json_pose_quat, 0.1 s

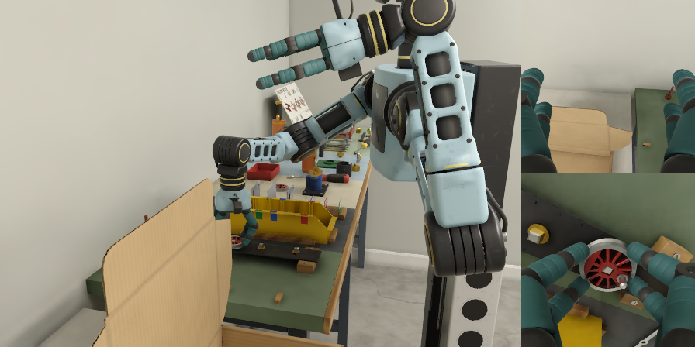R 454 72 900, 2 -1 -100, 96 29 1, 32, tips 19 -24 129, 19 24 130, -19 26 130, -19 -26 130. L 339 401 1325, 95 -8 -29, -10 -99 -4, 112, tips 19 66 131, 19 -66 131, -19 -66 131, -19 66 131. Base. Camera 289 1081 1366, 9 -95 -28, -100 -9 -1
{"right": {"position": [0.454, 0.072, 0.900], "rotation": [0.011, 0.594, 0.805, -0.001], "gripper": 0.032, "thumb": [0.019, -0.024, 0.129], "index": [0.019, 0.024, 0.130], "middle": [-0.019, 0.026, 0.130], "ring": [-0.019, -0.026, 0.130]}, "left": {"position": [0.339, 0.401, 1.325], "rotation": [0.014, 0.802, -0.049, 0.594], "gripper": 0.112, "thumb": [0.019, 0.066, 0.131], "index": [0.019, -0.066, 0.131], "middle": [-0.019, -0.066, 0.131], "ring": [-0.019, 0.066, 0.131]}, "base": [0.000, 0.000, 0.000]}

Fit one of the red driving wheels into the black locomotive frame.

{"right": {"position": [0.454, 0.072, 0.898], "gripper": 0.017, "thumb": [0.018, -0.003, 0.121], "index": [0.021, -0.013, 0.111], "middle": [-0.017, -0.014, 0.108], "ring": [-0.017, 0.014, 0.110]}, "left": {"position": [0.338, 0.400, 1.325], "rotation": [0.013, 0.802, -0.049, 0.595]}}
